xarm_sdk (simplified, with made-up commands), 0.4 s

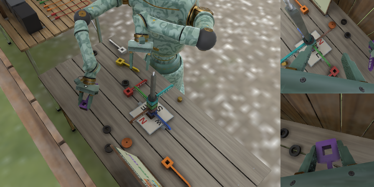R 750 -111 815, 68 13 -72, 15 -99 -3, 44. L 534 104 1028, 55 23 -81, 32 -95 -5, 68. Base. Camera 1187 500 1871, -50 -30 -81, -50 86 -1
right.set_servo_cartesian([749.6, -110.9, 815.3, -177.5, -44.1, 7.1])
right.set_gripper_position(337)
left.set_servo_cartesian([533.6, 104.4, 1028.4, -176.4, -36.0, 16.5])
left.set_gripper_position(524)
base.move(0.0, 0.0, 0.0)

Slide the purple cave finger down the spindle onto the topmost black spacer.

right.set_servo_cartesian([749.6, -111.1, 815.2, -177.5, -44.1, 7.1])
right.set_gripper_position(259)
left.set_servo_cartesian([533.5, 104.3, 1028.4, -176.4, -36.1, 16.5])
base.move(2.3, 13.3, -1.6)
